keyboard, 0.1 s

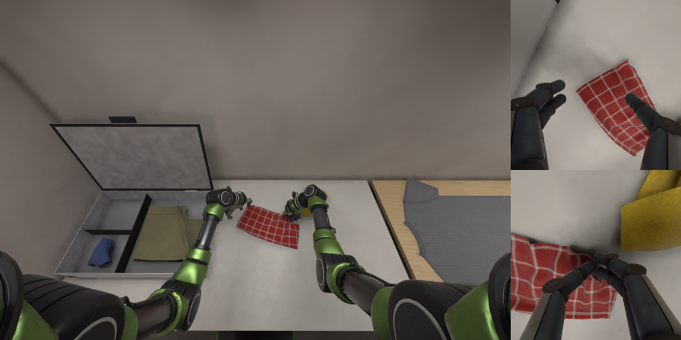R 188 951 425, 0 100 -1, 100 0 0, 0, tips 0 -7 146, 12 5 147, -12 5 147. L -80 873 428, 0 99 11, 87 -6 50, 86, tips 0 52 145, 12 -52 147, -12 -51 147. Base. Head 0 52. Camera 979, 0 79 61, 100 0 0

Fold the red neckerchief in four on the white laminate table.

R> d1 r6 s6 i1 e1
